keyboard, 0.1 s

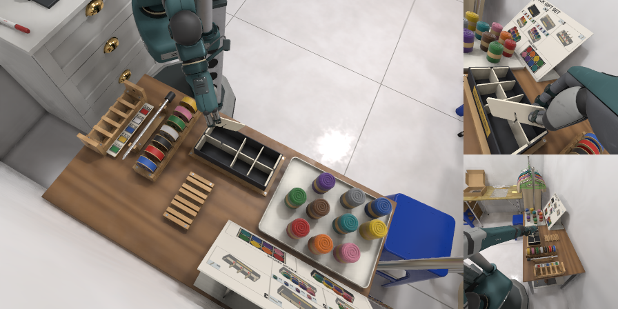R 4 690 390, 24 97 -10, 10 -12 -99, 0, tips 16 40 124, 21 53 125, 5 52 125. Base. Camera 1632, 6 92 38, 100 -7 0

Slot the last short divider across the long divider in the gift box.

> d1 f8 w2 q1 j1
